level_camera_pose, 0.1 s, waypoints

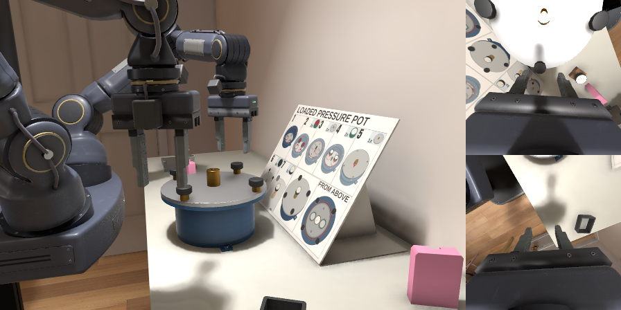R -105 134 477, 0 100 1, 99 0 -14, 47. L -2 158 816, 0 100 0, -87 0 50, 59. Base. Camera 327, -1 21 98, 100 3 0
R474534369500600501599500486047 L499540454500600500413500550059 B500500500

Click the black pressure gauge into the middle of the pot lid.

R474534368500600500600500492047 L494540461500600500404500529059
